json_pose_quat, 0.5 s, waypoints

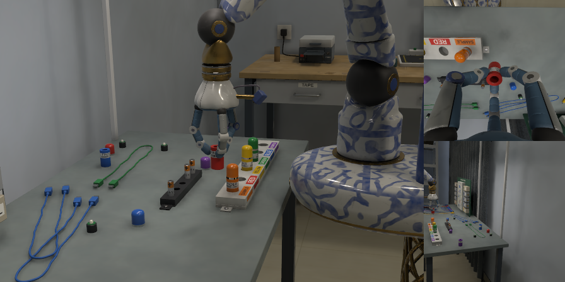R 365 193 150, 1 0 -100, 49 87 1, 22, tips 0 -19 145, 17 9 145, -16 9 145. Base. Camera 61 1266 489, 27 -92 -28, -96 -28 -2
{"arm": {"position": [0.365, 0.193, 0.150], "rotation": [0.005, 0.254, 0.967, 0.003], "gripper": 0.022, "thumb": [0.000, -0.019, 0.145], "index": [0.017, 0.009, 0.145], "middle": [-0.016, 0.009, 0.145]}, "base": [0.000, 0.000, 0.000]}

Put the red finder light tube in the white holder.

{"arm": {"position": [0.357, 0.055, 0.134], "rotation": [0.006, 0.258, 0.966, -0.003], "gripper": 0.007, "thumb": [0.000, -0.008, 0.140], "index": [0.003, 0.001, 0.138], "middle": [-0.001, 0.001, 0.138]}}
